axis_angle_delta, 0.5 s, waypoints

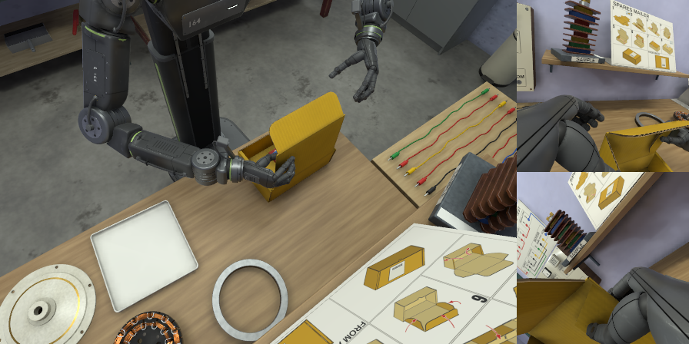R 524 -68 179, 9 100 1, 99 -9 5, 5, tips 12 23 104, 17 40 105, 4 41 105, -10 53 102, -23 50 91. L 475 139 263, -3 -80 -60, -100 8 -5, 75, tips 13 5 104, 17 -83 105, 3 -83 105, -10 -84 102, -24 -83 88. Base. Camera 736 -383 778, -34 34 -88, 62 78 6

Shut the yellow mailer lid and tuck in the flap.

right position: 0.0 0.1 0.0; rotation: -0.91 0.27 -0.33 0.1; gripper: 0.0; thumb: 0.0 1.0 -0.3; index: 0.0 -0.6 -0.3; middle: 0.0 -0.5 -0.3; ring: 0.0 0.0 0.0; little: 0.0 0.0 0.0
left position: 0.1 -2.4 2.0; rotation: 0.87 -0.11 -0.48 14.8; gripper: 7.6; index: 0.0 0.0 0.0; middle: 0.0 0.0 0.0; ring: 0.0 -0.1 0.0; little: 0.0 0.0 0.0
base: 0.0 0.0 0.0
